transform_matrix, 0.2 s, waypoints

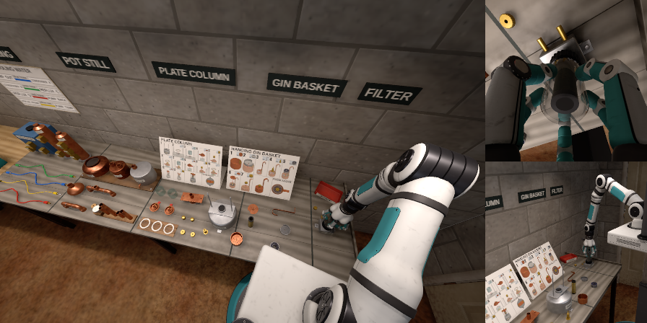R 517 -83 876, 0 0 -100, -95 -32 0, 45, tips 0 -31 147, 28 -7 146, 15 26 146, -21 24 146, -30 -12 147. Base. Camera 12 217 1812, 56 25 -79, 41 -91 0
matrix: 0.324 -0.946 0.003 0.517 -0.946 -0.324 0.003 -0.083 -0.002 -0.003 -1.000 0.876; gripper: 0.045; thumb: 0.000 -0.031 0.147; index: 0.028 -0.007 0.146; middle: 0.015 0.026 0.146; ring: -0.021 0.024 0.146; little: -0.030 -0.012 0.147
base: 0.000 0.000 0.000

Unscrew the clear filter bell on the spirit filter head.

matrix: 0.659 -0.752 0.000 0.515 -0.752 -0.659 0.004 -0.082 -0.003 -0.002 -1.000 0.876; gripper: 0.030; thumb: 0.000 -0.018 0.142; index: 0.013 -0.006 0.140; middle: 0.010 0.009 0.140; ring: -0.008 0.014 0.140; little: -0.014 -0.003 0.140
